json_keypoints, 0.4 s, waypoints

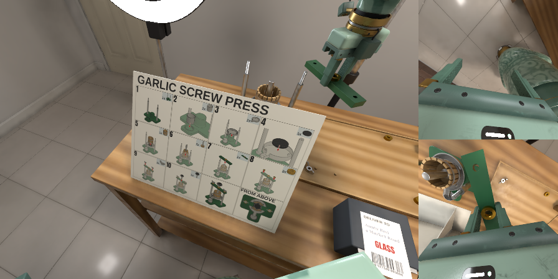R 509 -429 1023, 0 0 -100, 3 -100 0, 32. L 193 362 656, 0 0 -100, 0 -100 0, 110. Base. Camera 167 -18 1304, 61 -14 -78, -23 -97 0
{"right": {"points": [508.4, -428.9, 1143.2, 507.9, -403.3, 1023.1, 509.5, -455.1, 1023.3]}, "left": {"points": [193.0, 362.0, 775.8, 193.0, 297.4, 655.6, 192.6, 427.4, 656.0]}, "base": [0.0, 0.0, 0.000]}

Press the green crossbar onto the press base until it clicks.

{"right": {"points": [543.6, -394.2, 1181.8, 540.9, -385.2, 1061.7, 547.9, -404.2, 1061.9]}, "left": {"points": [192.6, 362.2, 775.9, 192.7, 297.5, 655.7, 192.3, 427.5, 656.0]}, "base": [0.1, 0.0, 0.000]}
